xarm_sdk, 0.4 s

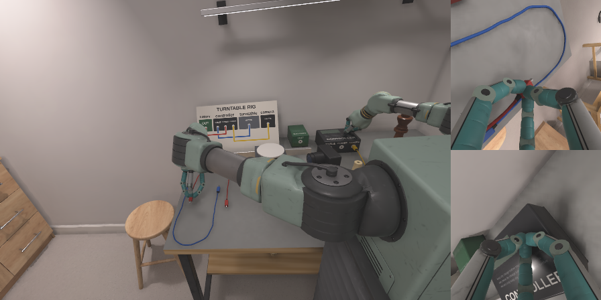R 798 -157 85, 59 15 -79, -77 -20 -61, 0, tips 0 -6 147, 5 2 146, -5 3 146. L 397 574 54, -59 11 -80, -81 -8 58, 2, tips 0 4 141, 11 -2 144, -11 -3 145. Base. Camera -232 342 629, 85 11 -51, 6 -99 -10
right.set_servo_cartesian([798.2, -156.9, 84.9, -142.6, 0.0, -75.4])
right.set_gripper_position(0)
right.move_thumb(0.0, -5.7, 147.1)
right.move_index(5.2, 2.4, 146.5)
right.move_middle(-5.4, 2.5, 146.3)
left.set_servo_cartesian([397.1, 574.1, 53.9, 143.9, 7.7, -90.0])
left.set_gripper_position(12)
left.move_thumb(0.0, 3.8, 141.3)
left.move_index(11.4, -1.8, 143.9)
left.move_middle(-11.2, -3.1, 144.6)
base.move(0.0, 0.0, 0.0)

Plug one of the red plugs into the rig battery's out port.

right.set_servo_cartesian([798.2, -155.4, 75.4, -143.1, 0.1, -75.3])
right.set_gripper_position(195)
right.move_thumb(0.0, 19.2, 130.1)
right.move_index(-24.0, -14.1, 121.5)
right.move_middle(22.7, -13.1, 122.2)
left.set_servo_cartesian([437.9, 568.0, 126.5, 146.7, 8.3, -111.6])
left.set_gripper_position(57)
left.move_thumb(0.0, 1.1, 140.0)
left.move_index(-17.7, 4.3, 123.8)
left.move_middle(18.9, 3.9, 123.6)
